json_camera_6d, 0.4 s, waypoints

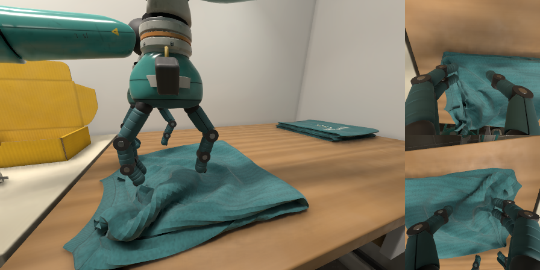R -46 47 213, -2 97 25, -96 5 -26, 72, tips 0 -45 146, 12 44 147, -12 44 147. L -134 15 375, -3 97 25, 95 -5 30, 50, tips 0 33 145, 12 -33 146, -12 -34 146. Base. Head 0 15. Camera 183, 0 -97 -26
{"right": {"position": [-0.046, 0.047, 0.213], "rotation": [0.266, 0.247, -0.932, -0.964, 0.047, -0.262], "gripper": 0.072, "thumb": [0.000, -0.045, 0.146], "index": [0.012, 0.044, 0.147], "middle": [-0.012, 0.044, 0.147]}, "left": {"position": [-0.134, 0.015, 0.375], "rotation": [-0.306, -0.244, 0.920, 0.952, -0.051, 0.303], "gripper": 0.050, "thumb": [0.000, 0.033, 0.145], "index": [0.012, -0.033, 0.146], "middle": [-0.012, -0.034, 0.146]}, "base": [0.000, 0.000, 0.000], "head": [-0.001, 0.263]}

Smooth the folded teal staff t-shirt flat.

{"right": {"position": [-0.040, 0.074, 0.223], "rotation": [0.315, 0.245, -0.917, -0.949, 0.057, -0.311], "gripper": 0.080, "thumb": [0.000, -0.049, 0.146], "index": [0.012, 0.048, 0.147], "middle": [-0.012, 0.048, 0.147]}, "left": {"position": [-0.130, 0.037, 0.381], "rotation": [-0.305, -0.242, 0.921, 0.952, -0.050, 0.302], "gripper": 0.049, "thumb": [0.000, 0.034, 0.145], "index": [0.012, -0.032, 0.146], "middle": [-0.012, -0.032, 0.146]}, "base": [0.000, 0.000, 0.000], "head": [-0.001, 0.263]}
